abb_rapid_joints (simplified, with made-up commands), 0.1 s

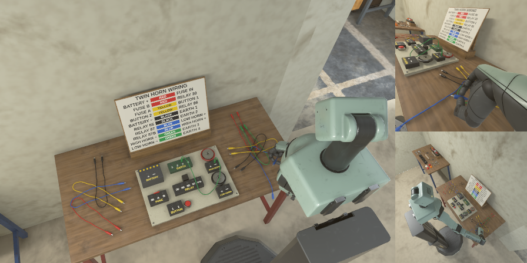R joints 56 21 57 43 -98 -81, 422 -256 65, -15 38 -91, 86 50 7, 0, tips 22 41 129, 25 65 131, 9 53 76, -14 52 67. Torso joints 838. Base. Camera -202 447 1574, 52 -21 -83, -34 -94 3
MoveAbsJ [56.4,20.7,57.1,42.7,-97.6,-80.8], v10, fine, tool0;
g_MoveTo 0.0;
Set_thumb [22.3,41.5,128.9];
Set_index [24.7,65.0,131.3];
Set_middle [8.5,53.4,76.3];
Set_ring [-13.6,52.1,67.4];
Set_torso [837.6];
Set_base [0.0,0.0,0.0];

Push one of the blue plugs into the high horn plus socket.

MoveAbsJ [56.2,21.6,56.0,42.8,-97.9,-79.4], v50, fine, tool0;
Set_thumb [22.4,46.8,126.7];
Set_index [25.8,59.1,128.1];
Set_middle [8.5,53.4,76.7];
Set_ring [-13.6,51.6,67.8];
